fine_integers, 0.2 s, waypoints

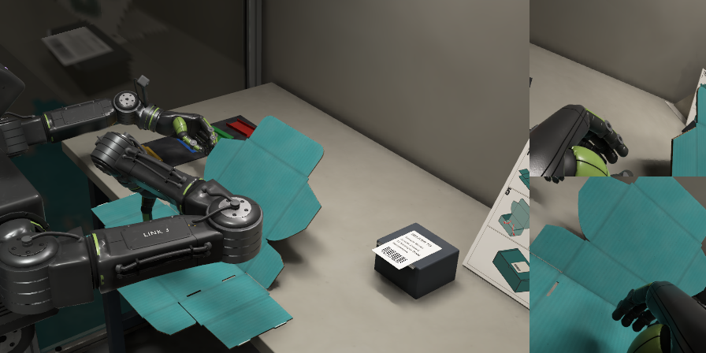R 383 5 84, -1 0 -100, 100 -6 -1, 52, tips 15 13 124, 21 80 126, 4 80 126, -12 81 122, -28 83 109. L 608 232 94, -1 -94 -34, -100 1 0, 15, tips 15 -32 124, 21 -61 125, 4 -62 125, -12 -62 122, -27 -64 109. Base. Camera -210 -1171 960, 50 71 -50, 82 -57 1
38330,472,8445,-22814,-21499,145,5217,1514,1298,12443,2086,7992,12556,408,8038,12566,-1240,8106,12178,-2759,8270,10913,60839,23156,9363,14523,-14662,10195,1471,1514,-3181,12448,2089,-6120,12544,351,-6185,12526,-1244,-6250,12180,-2732,-6415,10929,0,0,0

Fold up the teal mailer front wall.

38384,470,8417,-22823,-21510,128,5245,1493,1246,12442,2091,8012,12557,404,8080,12563,-1241,8067,12172,-2760,8299,10907,60856,23135,9247,14523,-14669,10204,1434,1540,-3232,12454,2091,-6082,12496,346,-6206,12535,-1247,-6253,12184,-2726,-6454,10920,-2309,-208,18
